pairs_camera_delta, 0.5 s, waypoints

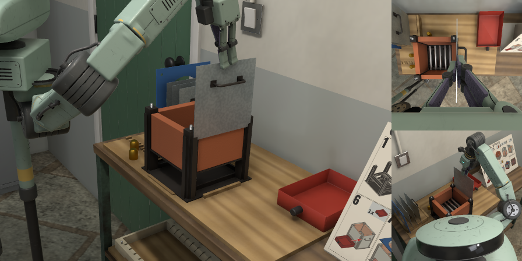R 69 -163 1024, 19 82 54, 60 34 -73, 1. Base. Camera 600, 4 -92 -39

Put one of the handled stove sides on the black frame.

position x=-3 y=+85 z=+35 rotation rx=+0.2 ry=+0.3 rz=+0.2 grip=-1 | base forward=+0 left=+0 turn_left=+0.0
